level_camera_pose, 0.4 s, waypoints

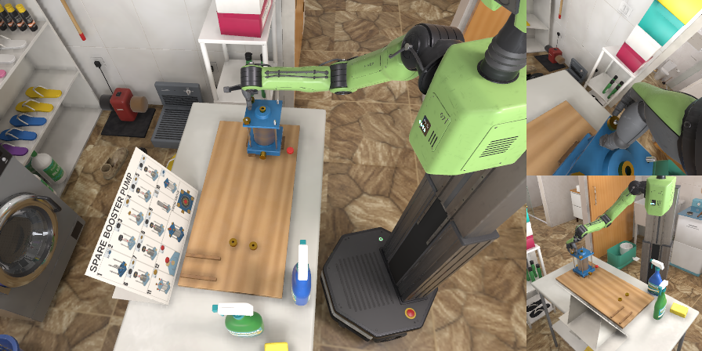R -113 962 949, 0 100 0, -11 0 99, 29, tips 19 13 125, 15 72 126, 7 44 74, -10 40 66. Base. Camera 1169, -6 84 54, 100 7 0
R472740487500600500489500599029t500500500i500500500m500500500r500500500 B500500500

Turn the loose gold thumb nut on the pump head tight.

R473740488500600500490500599021t497508500 B500500499
